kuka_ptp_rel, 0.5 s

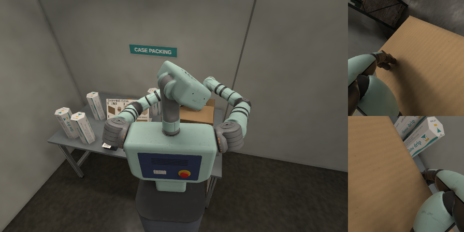R joints 71 44 -60 70 97 -89 57, 583 -200 432, -29 -4 -96, 95 13 -29, 81, tips 13 -27 93, 18 105 94, 4 106 95. L joints 68 17 -46 80 103 -87 -16, 462 -93 471, 20 -5 -98, 21 98 -1, 81, tips 13 31 88, 18 -110 90, 2 -112 90. Torso joints 448. Base. Camera -443 -38 1157, 77 5 -64, 6 -100 0

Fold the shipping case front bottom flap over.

R: PTP_REL {A1 -4.42, A2 7.39, A3 3.94, A4 15.53, A5 -13.92, A6 11.82, A7 1.89}
R: SET_thumb({thumb_x -2.4, thumb_y -2.6, thumb_z -4.0})
R: SET_index({index_x -1.0, index_y -1.0, index_z 1.0})
L: PTP_REL {A1 -5.51, A2 1.69, A3 7.31, A4 1.69, A5 7.92, A6 3.75, A7 -5.27}
L: SET_middle({middle_x 3.0, middle_y -0.3, middle_z -0.2})
